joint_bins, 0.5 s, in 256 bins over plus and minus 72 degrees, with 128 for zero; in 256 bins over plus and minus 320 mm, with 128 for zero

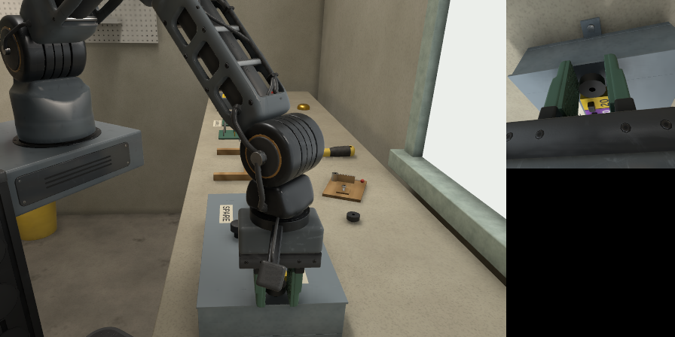R joints 98 56 81 0 44 48, -17 -531 79, 0 0 -100, -56 83 0, 30. Torso joints 577. Base. Camera -383 -715 404, 80 48 -37, 52 -86 1

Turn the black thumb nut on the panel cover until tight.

132 133 116 140 144 116 81 128 128 128 128
